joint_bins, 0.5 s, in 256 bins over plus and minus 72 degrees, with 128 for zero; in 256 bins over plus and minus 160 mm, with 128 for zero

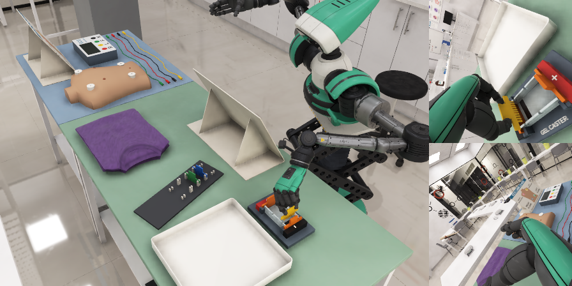R joints 32 111 28 133 76 -53 142, 478 -196 451, 70 67 -24, 69 -72 2, 96, tips 15 -12 123, 21 106 124, 4 106 125, -13 107 122, -28 104 102. L joints 89 109 -74 126 53 -77 39, 399 542 89, -18 37 -91, -91 -42 1, 17, tips 15 -24 124, 15 -66 125, 7 -44 65, -10 -42 57, -22 -41 52. Torso joints 162. Base. Camera 765 1298 987, -13 -77 -62, -99 16 1

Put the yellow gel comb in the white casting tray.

128 128 128 128 128 128 128 255 128 128 128 128 128 128 128 128 128 128 128 128 128 128 128 125 128 124 128 124 132 132 4 127 128 127 128 128 128 128 128 128 128 128 128 128 128 128 128 128 128 128
